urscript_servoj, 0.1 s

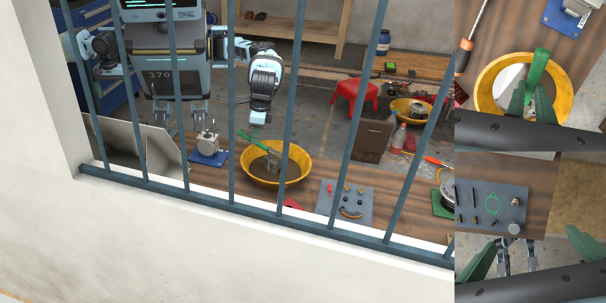R joints 143 47 -85 125 -68 97 -100, 393 -181 166, 0 0 -100, 0 -100 0, 110. L joints 138 31 -101 42 106 -97 91, 676 354 146, -1 -8 -100, -99 17 0, 16. Torso joints 305. Base. Camera 1686 266 846, -80 0 -60, 0 100 -1
servoj([2.4952, 0.8205, -1.4885, 2.1902, -1.1906, 1.6996, -1.7374]) # right
rq_move(0) # right
servoj([2.4158, 0.5375, -1.7685, 0.7298, 1.8484, -1.6873, 1.5940]) # left
rq_move(218) # left
set_torso([0.305])
set_base([0.000, 0.000, 0.0000])

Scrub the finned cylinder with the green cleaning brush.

servoj([2.4928, 0.8210, -1.4902, 2.1893, -1.1929, 1.6984, -1.7394]) # right
servoj([2.4341, 0.5965, -1.7879, 0.8374, 1.8692, -1.6720, 1.6413]) # left
rq_move(255) # left
set_base([0.000, 0.000, -0.0001])
